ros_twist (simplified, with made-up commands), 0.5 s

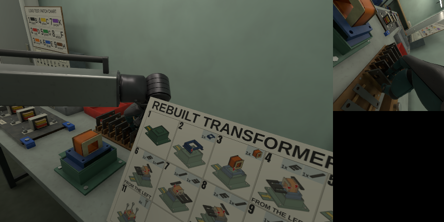R 635 -424 69, 34 0 -94, 1 100 1, 20, tips 15 30 122, 24 65 123, 6 65 123, -9 31 78, -18 32 70. Base. Camera 217 -779 402, 79 45 -42, 53 -84 8

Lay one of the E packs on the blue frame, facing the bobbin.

twist: {linear: {x: 0.000, y: -0.001, z: 0.000}, angular: {x: 0.00, y: 0.00, z: 0.00}}
gripper: {position: 0.008}
thumb: {thumb_x: 0.001, thumb_y: 0.015, thumb_z: 0.000}
index: {index_x: -0.002, index_y: -0.014, index_z: -0.001}
middle: {middle_x: 0.000, middle_y: -0.011, middle_z: 0.000}
ring: {ring_x: 0.000, ring_y: 0.000, ring_z: 0.000}
little: {little_x: 0.000, little_y: 0.000, little_z: 0.000}
cmd_vel: {linear: {x: 0.000, y: 0.000}, angular: {z: 0.000}}
